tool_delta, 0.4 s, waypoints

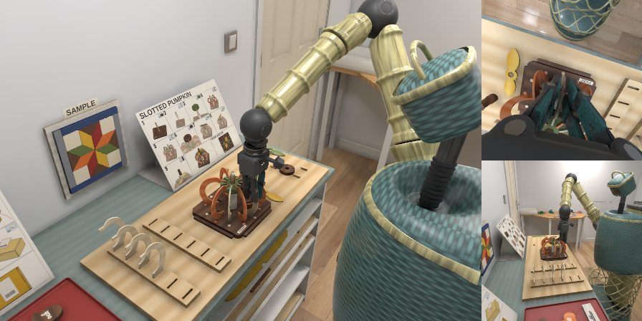R 48 676 864, 0 100 1, -57 1 -82, 14. Camera 803, 1 54 84, 100 -2 0

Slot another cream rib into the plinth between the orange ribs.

R500500487500500500500
